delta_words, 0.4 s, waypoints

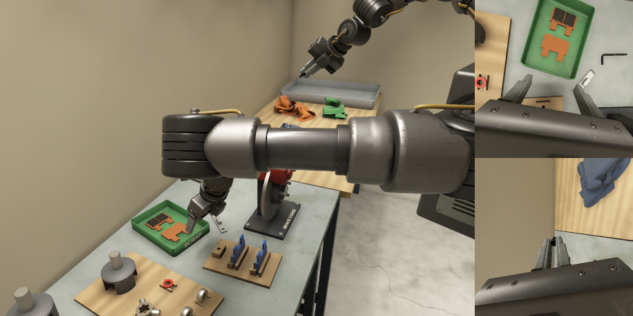R 227 276 1153, -54 66 52, 73 68 -10, 11. L -118 588 757, -33 90 28, 58 -4 81, 82. Base. Camera 687, -1 46 89, 100 3 0

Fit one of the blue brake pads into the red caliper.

R right 0 close 11 L right 88 up 23 near 51 tipnear 13 ccw 7 tipright 20 B500500500
